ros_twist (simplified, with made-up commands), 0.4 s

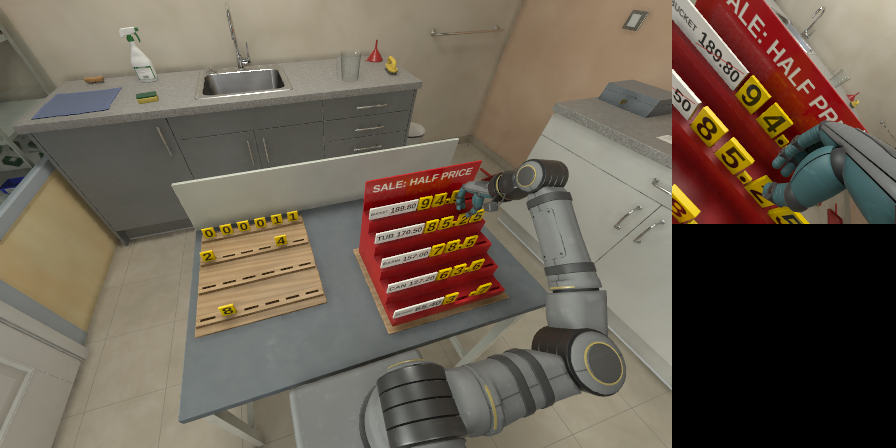R 424 -344 212, 5 -2 -100, 100 6 5, 17, tips 12 24 104, 17 54 105, 3 55 105. Base. Head -17 46. Camera 17 134 699, 67 -20 -72, -28 -96 0

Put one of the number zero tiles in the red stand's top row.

twist: {linear: {x: -0.017, y: 0.204, z: 0.030}, angular: {x: 0.01, y: -0.04, z: -0.03}}
gripper: {position: 0.017}
thumb: {thumb_x: 0.000, thumb_y: 0.000, thumb_z: 0.000}
index: {index_x: 0.000, index_y: 0.000, index_z: 0.000}
middle: {middle_x: 0.000, middle_y: -0.003, middle_z: 0.000}
cmd_vel: {linear: {x: 0.000, y: 0.000}, angular: {z: 0.000}}
head: {pan: 0.00, tilt: 0.00}
